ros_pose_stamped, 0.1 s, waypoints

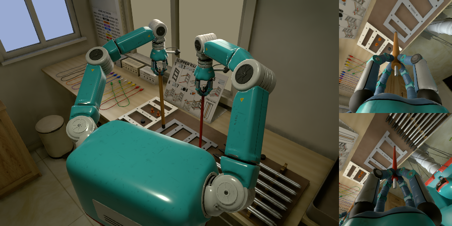R 456 -18 394, -1 -1 -100, -95 33 1, 7, tips 0 -11 123, 9 0 123, 0 9 123, -11 0 123. L 539 245 392, 0 1 -100, -38 -92 -1, 14, tips 0 15 123, 13 0 122, 0 -12 122, -14 0 123. Base. Camera -363 -321 946, 69 40 -61, 48 -88 -3
right_pose: {position: {x: 0.4557, y: -0.0184, z: 0.3935}, orientation: {x: 0.581, y: -0.814, z: 0.000, w: 0.008}}
right_gripper: {position: 0.0068}
right_thumb: {thumb_x: 0.0000, thumb_y: -0.0111, thumb_z: 0.1234}
right_index: {index_x: 0.0094, index_y: 0.0000, index_z: 0.1233}
right_middle: {middle_x: 0.0000, middle_y: 0.0091, middle_z: 0.1228}
right_ring: {ring_x: -0.0107, ring_y: 0.0000, ring_z: 0.1234}
left_pose: {position: {x: 0.5390, y: 0.2447, z: 0.3922}, orientation: {x: -0.981, y: 0.195, z: 0.001, w: 0.006}}
left_gripper: {position: 0.0138}
left_thumb: {thumb_x: 0.0000, thumb_y: 0.0152, thumb_z: 0.1226}
left_index: {index_x: 0.0131, index_y: 0.0000, index_z: 0.1225}
left_middle: {middle_x: 0.0000, middle_y: -0.0121, middle_z: 0.1223}
left_ring: {ring_x: -0.0140, ring_y: 0.0000, ring_z: 0.1226}
base: {forward: 0.0000, left: 0.0000, turn_left: 0.000}

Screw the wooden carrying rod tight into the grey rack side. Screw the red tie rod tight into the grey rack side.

right_pose: {position: {x: 0.4579, y: -0.0174, z: 0.3922}, orientation: {x: 0.459, y: -0.889, z: -0.001, w: 0.002}}
right_gripper: {position: 0.0000}
right_thumb: {thumb_x: 0.0000, thumb_y: 0.0077, thumb_z: 0.1126}
right_index: {index_x: -0.0148, index_y: -0.0010, index_z: 0.1063}
right_middle: {middle_x: -0.0010, middle_y: -0.0138, middle_z: 0.1069}
right_ring: {ring_x: 0.0147, ring_y: -0.0010, ring_z: 0.1067}
left_pose: {position: {x: 0.5385, y: 0.2419, z: 0.3909}, orientation: {x: -0.942, y: 0.336, z: 0.004, w: 0.004}}
left_gripper: {position: 0.0000}
left_thumb: {thumb_x: 0.0000, thumb_y: -0.0021, thumb_z: 0.1130}
left_index: {index_x: -0.0078, index_y: -0.0010, index_z: 0.1088}
left_middle: {middle_x: 0.0000, middle_y: 0.0103, middle_z: 0.1081}
left_ring: {ring_x: 0.0082, ring_y: -0.0010, ring_z: 0.1085}
base: {forward: 0.0000, left: -0.0001, turn_left: 0.001}
